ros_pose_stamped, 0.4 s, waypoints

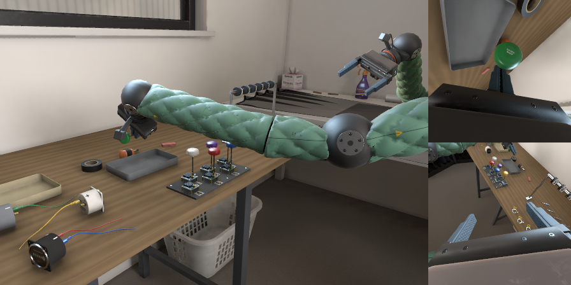R 622 -58 270, 61 59 -53, 79 -47 38, 110. L 1172 372 116, 54 -51 -67, 80 8 59, 3. Camera 496 1113 414, 45 -83 -31, -87 -49 2
right_pose: {position: {x: 0.6218, y: -0.0585, z: 0.2704}, orientation: {x: -0.713, y: -0.509, z: -0.477, w: 0.073}}
right_gripper: {position: 0.1100}
left_pose: {position: {x: 1.1725, y: 0.3724, z: 0.1156}, orientation: {x: 0.676, y: 0.613, z: 0.033, w: 0.407}}
left_gripper: {position: 0.0025}

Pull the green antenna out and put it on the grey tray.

right_pose: {position: {x: 0.6218, y: -0.0580, z: 0.2705}, orientation: {x: -0.713, y: -0.509, z: -0.477, w: 0.072}}
left_pose: {position: {x: 1.1736, y: 0.3729, z: 0.0663}, orientation: {x: 0.642, y: 0.637, z: 0.011, w: 0.426}}
left_gripper: {position: 0.0000}
